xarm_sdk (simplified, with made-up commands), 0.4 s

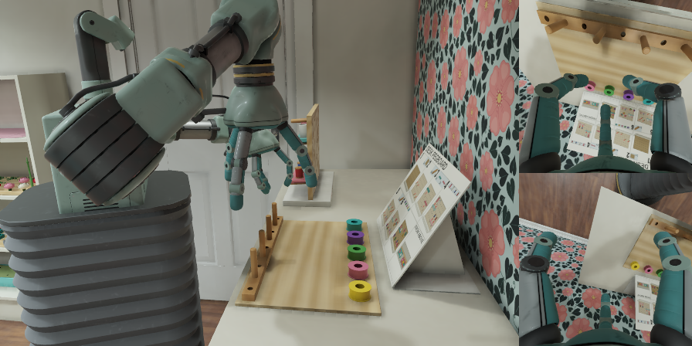R 304 -411 350, 0 0 -100, 57 82 0, 142, tips 0 -82 147, 71 41 147, -71 41 147. L 427 6 213, 19 -26 -95, -23 93 -30, 57, tips 0 37 146, 32 -18 146, -32 -18 146. Base. Camera 184 -995 530, 20 94 -26, 98 -22 -5
right.set_servo_cartesian([304.3, -410.7, 350.4, 180.0, -0.2, 145.2])
right.set_gripper_position(850)
right.move_thumb(0.0, -81.9, 146.7)
right.move_index(70.7, 40.8, 146.7)
right.move_middle(-70.7, 40.8, 146.7)
left.set_servo_cartesian([427.5, 5.8, 212.9, -162.5, 6.9, -163.8])
left.set_gripper_position(343)
left.move_thumb(0.0, 36.8, 146.0)
left.move_index(32.2, -18.0, 146.3)
left.move_middle(-31.5, -18.3, 146.4)
base.move(0.0, 0.0, 0.0)

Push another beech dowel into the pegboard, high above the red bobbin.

right.set_servo_cartesian([304.3, -410.7, 350.7, 180.0, -0.2, 145.2])
right.move_thumb(0.0, -81.8, 146.7)
right.move_index(70.7, 40.8, 146.8)
left.set_servo_cartesian([366.0, -85.3, 163.0, -177.8, 0.5, -160.2])
left.set_gripper_position(344)
left.move_index(32.3, -18.0, 146.2)
left.move_middle(-31.5, -18.4, 146.3)
base.move(0.0, -0.1, 0.0)
